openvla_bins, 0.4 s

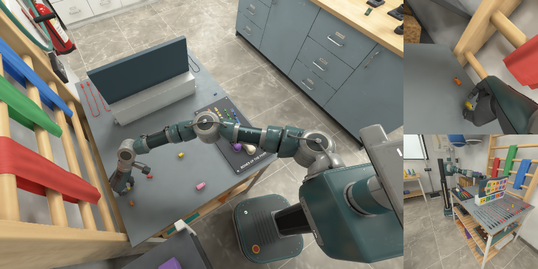R -328 242 876, 0 50 86, -56 72 -42, 13, tips 15 27 125, 15 66 125, 6 44 74, -10 40 66, -22 39 60. Base. Camera 1692, -2 -48 -88

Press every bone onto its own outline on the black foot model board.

129 127 127 128 128 128 15 128 133 128 128 125 128 128 128 128 128 128 128 128 128 128 128 128 128
